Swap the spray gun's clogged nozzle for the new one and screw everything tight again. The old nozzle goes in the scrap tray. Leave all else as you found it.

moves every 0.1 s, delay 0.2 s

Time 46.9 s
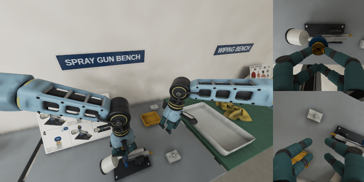C533 R539600323500600500424500435024t519480631i519520631m481520631r481480631e601530281 L486606300500600500595500532018t519517630i519482631m481495625r481505625e418522282

L499484499
L498476499
R497499498 L494471500
R489499496 L482473503e483494487
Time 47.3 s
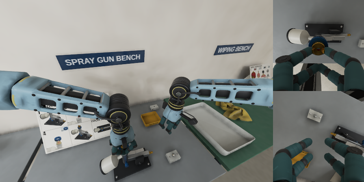C533 R539600323500600500424500435024t519480631i519520631m481520631r481480631e601530280 L486602300500600500595500532018t519517630i519482631m481495625r481505625e417521281

R478498493 L467481508e472499483
R464498490500501500500 L451490512e462505480
R452497487500503500500 L441496515i500546465m500530476e457512478
R442497485500504500500 L437498516e456515476
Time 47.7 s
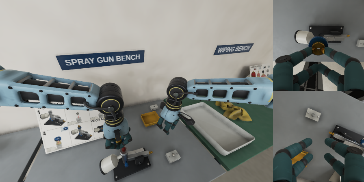C533 R535600322500600500424500435024t519480631i519520631m481520631r481480631e599529282 L480594302501600500595499532018t519517630i519482631m481495625r481505625e411519277

R438497482500505500500 L436500516e459517475
R436497482500505501500 L437500515
R436498481500505501500 L439500515
R438500482500505501500 L443500514
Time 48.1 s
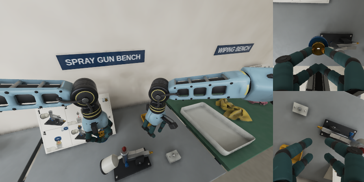C533 R517599317501600500421501439024t519480631i519520631m481520631r481480631e587525288 L460594308501600500595499532018t519517630i519482631m481496625r481505625e397524269

R441502483500504501500 L446500514
R447506485 L451500513
R454508487 L456500511
R463510489500501502500 L462500510
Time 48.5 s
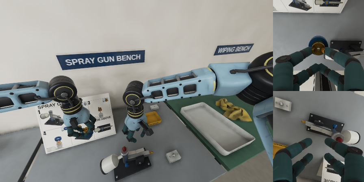C533 R496599312501600500418501443024t519480631i519520631m481520631r481480631e569523293 L441594313501600500595499532018t519517630i519482631m481496625r481505625e387531261

R471509491 L468500508
R482507494 L479499505
L489499502
hold
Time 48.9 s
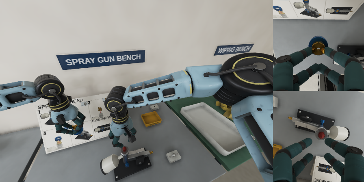C533 R485602309501600500417500444024t519480631i519520631m481520631r481480631e557525295 L429594316501600500595499532018t519517630i519482631m481496625r481505625e382535256

hold
hold
hold
hold
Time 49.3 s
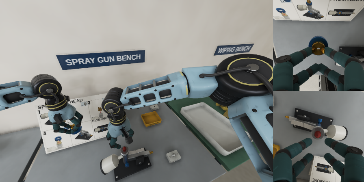C533 R482603308500600500417500444024t519480631i519520631m481520631r481480631e555525296 L426594317500600500595500532018t519517630i519482631m481496625r481505625e381536255

L502499499
R502499499 L503498499
R503499499
hold
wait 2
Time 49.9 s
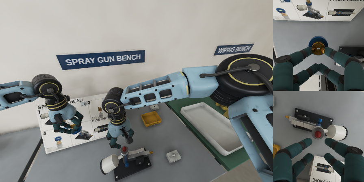C533 R482603308500600500417500444024t519480631i519520631m481520631r481480631e555525296 L427594317500600500595500532018t519517630i519482631m481496625r481505625e381536255

L501499499
hold
R502503500500507500500
R504509500500519500500
R505516500501527500500
R506520500501527500500
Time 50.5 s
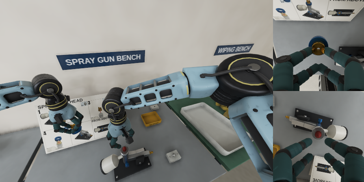C533 R483603308500600500416500445024t519480631i519520631m481520631r481480631e555525296 L427594317500600500595500532018t519517630i519482631m481496625r481505625e381536255

R505521500500519500500
R503519499500510500500
R502514499 Lt500469483i500546464
hold
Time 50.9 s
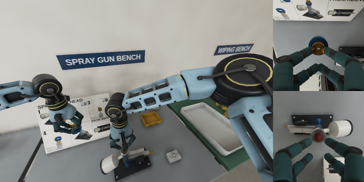C533 R484609309500600500404500471024t519480631i519520631m481520631r481480631e554525296 L427594317500600500595500532018t519517630i519482631m481496625r481505625e381536255

hold
hold
hold
Rt500504500i500495500m500495500r500505500
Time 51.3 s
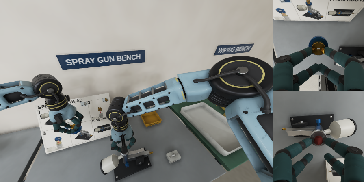C533 R484613309500600500403500474024t519480631i519520631m481520631r481480631e553526296 L427594317500600500595500532018t519517630i519482630m481496625r481505625e381536255

R501500499
Rt500504500i500495500m500495500r500505500
Rt500504500i500495500m500495500r500505500
Rt500499500i500501500m500495500r500505500
Ri500501500m500495500r500505500
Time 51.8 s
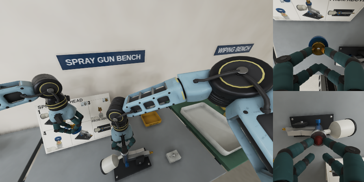C533 R484613309500600500403500474017t519483631i519517631m481516631r481484631e553526296 L427594317500600500595500532018t519517630i519482630m481496625r481505625e381536255

R500500498500494500500t500499500m500495500r500505500
R499500498500486500500m500495500r500505500
R497500497500472500500m500495500r500505500
R496500496500460500500i500498500m500499500r500501500
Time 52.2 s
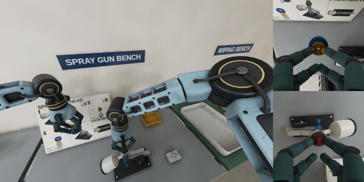C533 R484613309500600500404500474017t519483631i519517631m481511631r481489631e553526296 L427594317500600500595500532018t519517630i519482630m481496625r481505625e381536255

R494500494500446500500t500513495i500479491m500482490r500518490
R494500491500435500500t500504500i500495500m500497500r500503500
R495499489500428500500t500505498i500490496m500491496r500509496
R497499488500426500500t500518492i500472485m500473483r500527483
